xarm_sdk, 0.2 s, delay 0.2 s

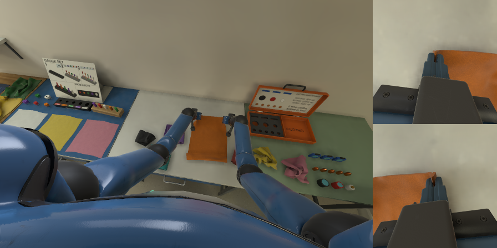R 685 -163 859, 55 21 -81, 11 -98 -18, 5. L 687 36 860, 55 -21 -81, -12 -98 17, 4. Base. Head 10 58. Camera 98 12 1688, 52 9 -85, 17 -98 0
right.set_servo_cartesian([684.5, -163.4, 859.2, -167.6, -34.1, -0.6])
right.set_gripper_position(41)
left.set_servo_cartesian([686.8, 35.9, 859.8, 167.9, -34.5, -0.1])
left.set_gripper_position(36)
base.move(0.0, 0.0, 0.0)
head.move(10.0, 58.0)

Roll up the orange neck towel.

right.set_servo_cartesian([701.1, -164.3, 827.6, -167.8, -38.3, -0.3])
right.set_gripper_position(0)
left.set_servo_cartesian([704.1, 36.0, 827.8, 167.6, -38.8, 0.0])
left.set_gripper_position(0)
base.move(0.0, -0.1, 0.0)
head.move(10.1, 58.0)
